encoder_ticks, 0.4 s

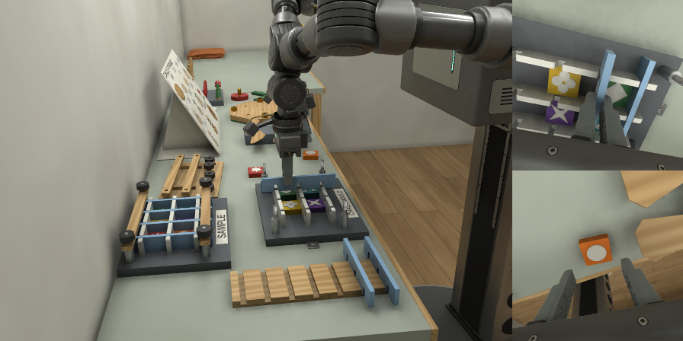R joints 103 40 -119 126 -66 11 7, 369 -259 832, -25 6 -97, -25 -97 0, 57. L joints 100 5 -113 95 -67 9 -5, 501 46 837, 0 -1 -100, -9 -100 1, 7. Torso joints 664. Base. Camera 735 1076 1304, -14 -91 -39, -98 17 -4
3215,2506,694,3478,1299,2172,2126,57,3190,2100,766,3128,1284,2147,1987,7,664,0,0,2048

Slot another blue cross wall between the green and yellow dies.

3215,2506,694,3478,1299,2172,2126,57,3177,2099,760,3122,1290,2135,1983,0,664,0,0,2048
